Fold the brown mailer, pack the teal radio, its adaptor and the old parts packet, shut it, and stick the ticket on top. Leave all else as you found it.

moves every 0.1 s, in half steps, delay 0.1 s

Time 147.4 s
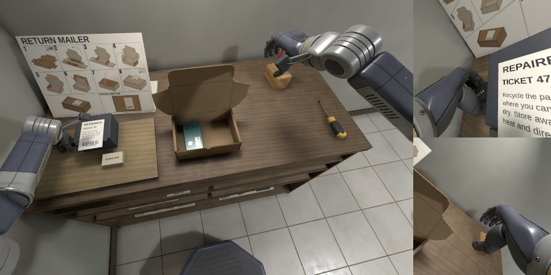C560 R557590369495594534472466590052t515514624i521580625m504581625r488581622l472583609e627572280 L379652335485598489567502426050t515487624i521424625m504421625r487420622l472421609e419580246

Lt500496500i500504500m500505500r500505500l500505500
Lt500496500i500504500m500505500r500505500l500505500
Lt500495500i500504500m500505500r500505500l500505500
Lt500495500i500501500m500505500r500505500l500505500
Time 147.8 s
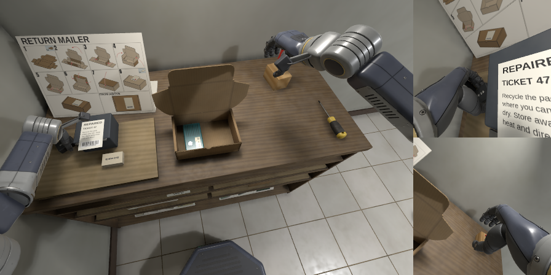C560 R557590369495594534472466590052t515514624i521580625m504581625r488581622l472583609e627572280 L379652335485598489567502426040t515483624i521429625m504427625r487426622l472428609e419580246

Lt500499500m499500500r500506500
Lt500490498i500505499m500502499
Lt501480496i500510498m500504498r500503499
Lt501473493i500513497m500507498r500504499
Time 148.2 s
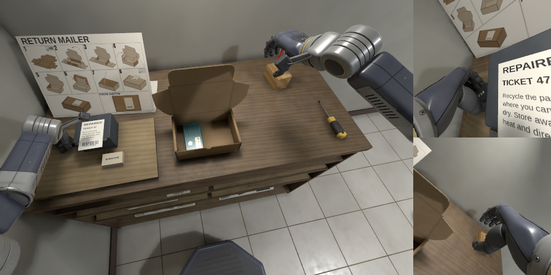C560 R557590369495594534472466590052t515514624i521580625m504581625r488581622l472583609e627572280 L379652335485598489567502426036t516481624i521430625m504430625r487431622l472433609e419580246

hold
L502492496t501474493i499515496m500508498l501501500
L502470496
L500440497m501508498r501505499
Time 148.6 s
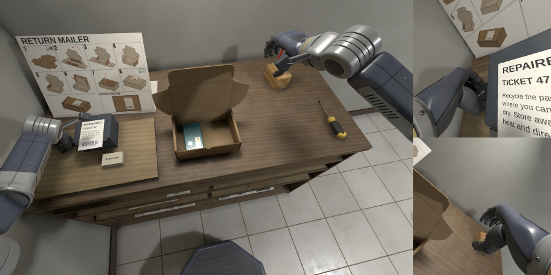C560 R557590369495594534472466590052t515514624i521580625m504581625r488581622l472583609e627572280 L379652335486598489567502426035t516479624i521430625m503430625r487431622l472433609e419580245

L500414497
L506406498500502500500
L518416497500510500500e485458486
L533436498500520500500e484466482
